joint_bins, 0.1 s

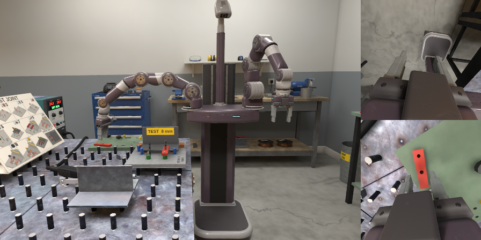R joints 86 62 15 51 -3 46 22, 88 -758 81, -3 -13 -99, -96 28 -1, 43. L joints 16 -15 47 106 0 43 -18, 328 261 232, -1 0 -100, -3 -100 0, 65. Torso joints 687. Base. Camera 1570 -211 481, -98 -3 -19, -3 100 -2

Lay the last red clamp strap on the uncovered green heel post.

128 128 128 128 128 127 129 116 128 128 128 128 128 128 128 176 128 128 128 128
